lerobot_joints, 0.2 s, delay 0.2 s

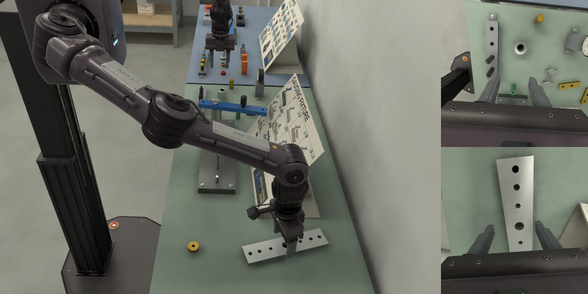R joints 69 32 -94 37 -62 2 78, 609 -358 909, 8 2 -100, -30 95 0, 72. L joints 102 74 -119 105 -72 -1 30, 418 389 1040, 0 0 -100, 100 -1 0, 50. Torso joints 900. Base. Camera 426 -988 1754, 0 77 -64, 100 2 3
{"right_j1.pos": 69.1, "right_j2.pos": 32.2, "right_j3.pos": -93.8, "right_j4.pos": 37.2, "right_j5.pos": -61.9, "right_j6.pos": 1.9, "right_j7.pos": 78.3, "right_grip.pos": 66, "left_j1.pos": 102.3, "left_j2.pos": 74.3, "left_j3.pos": -119.1, "left_j4.pos": 105.3, "left_j5.pos": -72.3, "left_j6.pos": -1.3, "left_j7.pos": 29.5, "left_grip.pos": 45, "t1.pos": 900.5, "forward.pos": 0.0, "left.pos": 0.0, "turn_left.pos": 0.0}

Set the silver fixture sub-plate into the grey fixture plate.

{"right_j1.pos": 69.1, "right_j2.pos": 33.8, "right_j3.pos": -93.3, "right_j4.pos": 39.3, "right_j5.pos": -62.0, "right_j6.pos": 1.3, "right_j7.pos": 79.0, "right_grip.pos": 66, "left_j1.pos": 102.8, "left_j2.pos": 75.3, "left_j3.pos": -118.9, "left_j4.pos": 107.2, "left_j5.pos": -72.9, "left_j6.pos": -2.0, "left_j7.pos": 30.4, "left_grip.pos": 45, "t1.pos": 900.5, "forward.pos": 12.7, "left.pos": 12.7, "turn_left.pos": -0.1}
